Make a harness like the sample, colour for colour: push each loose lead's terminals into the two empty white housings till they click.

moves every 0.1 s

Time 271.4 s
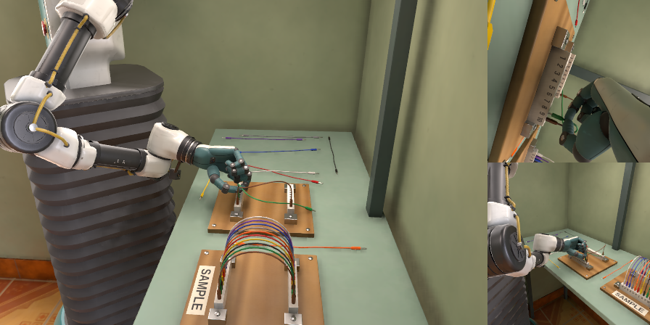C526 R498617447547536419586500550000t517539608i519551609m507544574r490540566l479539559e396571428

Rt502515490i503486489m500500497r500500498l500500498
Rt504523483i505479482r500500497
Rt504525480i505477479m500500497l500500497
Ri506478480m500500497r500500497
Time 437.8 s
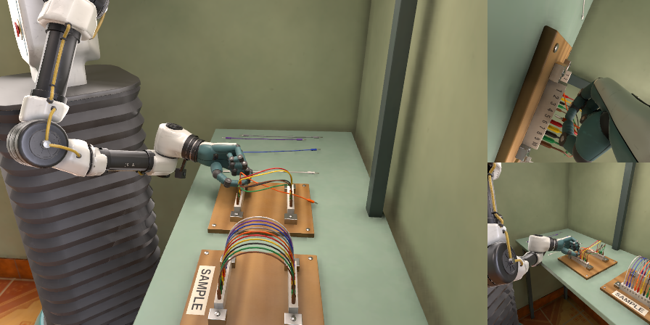C526 R499619457547530417587500549000t518537607i519552609m507545563r490544556l477542551e395583439

hold
hold
hold
hold
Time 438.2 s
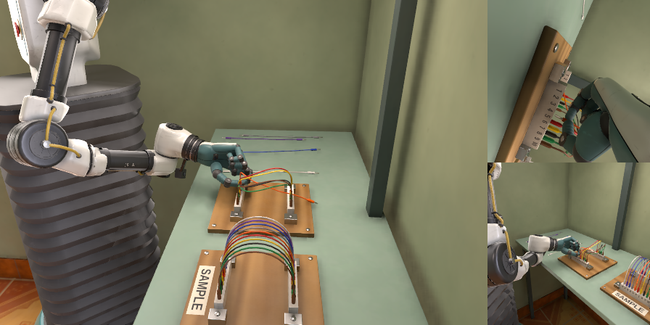C526 R499619457547530417587500549000t518537607i519552609m507545563r490544556l477542551e395583439

hold
hold
R500500501
R500502501499500499500
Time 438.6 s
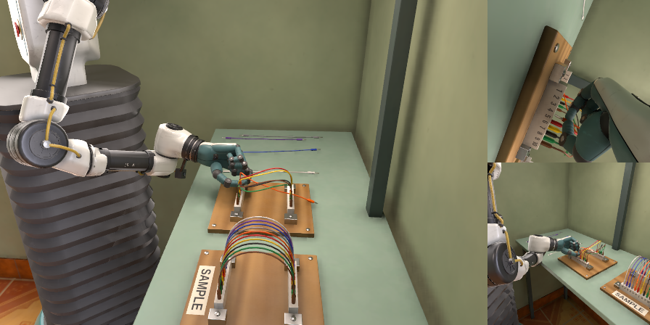C526 R499619457547530417587500549000t518537607i519552609m507545563r490544556l477542551e395583439

R500503501
R500502501
hold
R501500502
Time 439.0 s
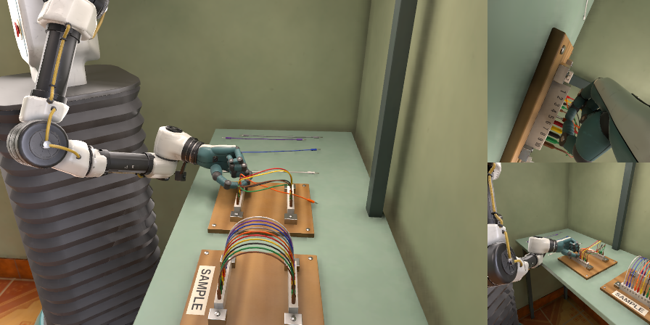C526 R499620457547529417587500549000t517537607i519552609m507545563r490544556l477542551e395584439

hold
hold
Rt503514492i504485488
Rt503516490i504483486
